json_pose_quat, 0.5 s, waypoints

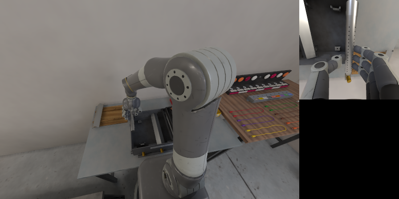R 468 195 183, 1 12 -99, 0 99 12, 18, tips 0 -21 176, 30 20 178, 0 20 178, -30 20 178. Base. Camera 20 142 788, 68 -12 -72, -18 -98 0
{"arm": {"position": [0.468, 0.195, 0.183], "rotation": [0.004, 0.000, 0.998, 0.058], "gripper": 0.018, "thumb": [0.000, -0.021, 0.176], "index": [0.030, 0.020, 0.178], "middle": [0.000, 0.020, 0.178], "ring": [-0.030, 0.020, 0.178]}, "base": [0.000, 0.000, 0.000]}

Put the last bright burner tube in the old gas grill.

{"arm": {"position": [0.402, 0.141, 0.151], "rotation": [0.004, 0.004, 0.998, 0.058], "gripper": 0.003, "thumb": [0.000, 0.008, 0.162], "index": [0.030, 0.003, 0.171], "middle": [0.000, 0.005, 0.172], "ring": [-0.030, 0.006, 0.173]}}
